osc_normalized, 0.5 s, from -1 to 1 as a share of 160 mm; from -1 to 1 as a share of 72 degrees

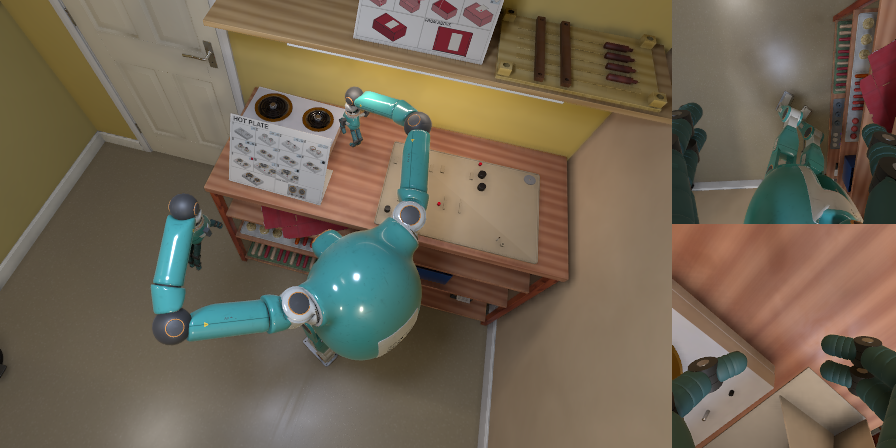R 522 -429 993, 0 4 -100, -99 14 1, 56, tips 0 -37 135, 12 36 136, -12 36 136. L 357 317 1194, 0 0 -100, 47 -88 0, 126, tips 0 75 145, 12 -74 147, -12 -74 147. Base. Camera -263 365 2313, 33 -32 -89, -64 -76 3

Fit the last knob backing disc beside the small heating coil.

[0.000, 0.000, 0.000, 0.000, 0.000, 0.000, 0.12, 0.000, 0.000, 0.000, 0.000, 0.000, 0.000, 0.000, 0.000, 0.000, 0.000, 0.000, 0.000, 0.000, 0.000, 0.000, -1.00, 0.000, 0.000, 0.000, 0.000, 0.000, 0.000, 0.000, 0.000, 0.000, -0.214, -0.175, -0.022]
